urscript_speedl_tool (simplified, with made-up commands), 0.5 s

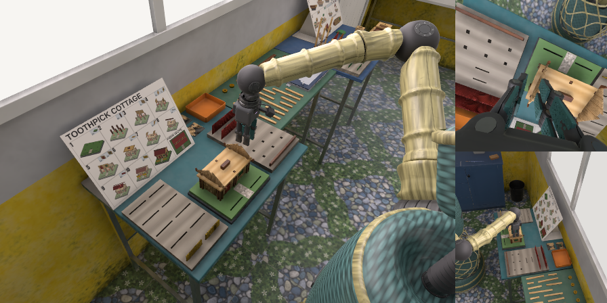R 84 713 755, -1 100 0, -51 0 -86, 25. Camera 890, 2 72 69, 100 -3 0

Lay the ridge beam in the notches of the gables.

speedl(in_tool([0.092, -0.155, 0.015, 0.01, 0.01, -1.34]), a=5)
rq_move(198)
